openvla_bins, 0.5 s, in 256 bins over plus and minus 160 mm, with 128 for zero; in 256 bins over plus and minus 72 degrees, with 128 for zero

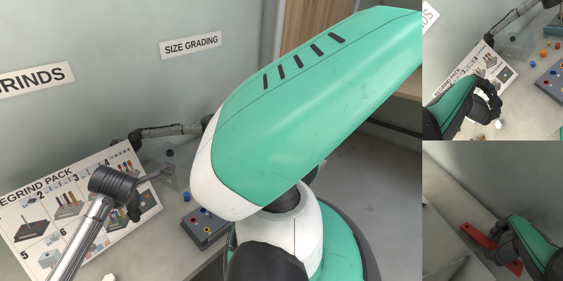R -395 172 979, 2 100 10, -88 -3 47, 19, tips 16 24 124, 23 59 124, 5 59 126, -10 43 56, -22 42 51. L -197 183 584, 4 83 56, 49 47 -73, 28, tips 15 -26 124, 24 -69 125, 6 -70 124, -10 -42 56, -22 -42 51. Base. Camera 712, -5 -82 -56

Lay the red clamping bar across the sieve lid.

119 133 132 137 96 134 12 127 128 128 128 128 128 128 127 127 128 128 128 128 128 128 128 128 128 128 128 128 35 128 128 128 128 128 128 128 128 128 128 128 128 128 128 128 128 128 128
